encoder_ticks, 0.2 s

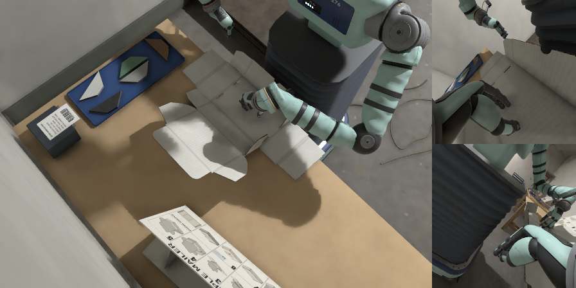R joints -5 100 -41 133 127 -32 -70, 183 -291 827, -13 7 -99, 15 99 5, 0, tips 11 42 101, 21 38 104, 2 41 106. L joints 51 30 -57 107 88 -87 7, 367 -8 843, 0 14 -99, 3 99 14, 30, tips 13 -13 105, 18 -52 105, 3 -59 105. Torso joints 258. Base. Camera 978 391 2194, -30 -27 -92, -69 73 1
1997,3185,1581,3562,3491,1688,1248,0,11,42,101,21,38,104,2,41,106,2626,2388,1404,3271,3051,1062,2130,30,13,-13,105,18,-52,105,3,-59,105,258,0,0,2048

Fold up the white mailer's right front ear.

1997,3185,1581,3563,3490,1688,1249,0,9,37,103,22,41,105,2,42,107,2601,2378,1396,3246,3019,1087,2096,20,13,-19,105,18,-47,105,3,-54,105,257,0,0,2048
